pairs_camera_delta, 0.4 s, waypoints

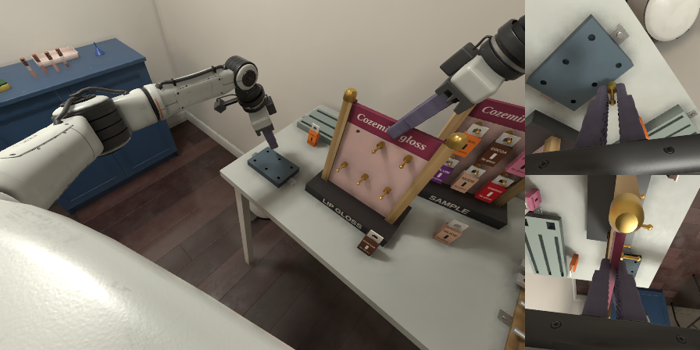R 268 -91 460, -30 37 88, -71 53 -46, 9. L 32 -102 728, 31 48 82, -23 -80 55, 13. Base. Head 28 49. Camera 557, 0 -66 -75

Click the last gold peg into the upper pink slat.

R: position x=+0 y=+0 z=+0 grip=-9 | L: position x=+30 y=+18 z=-68 rotation rx=+19.4 ry=+13.2 rz=-2.9 grip=-13 | base forward=+0 left=+0 turn_left=+0.0
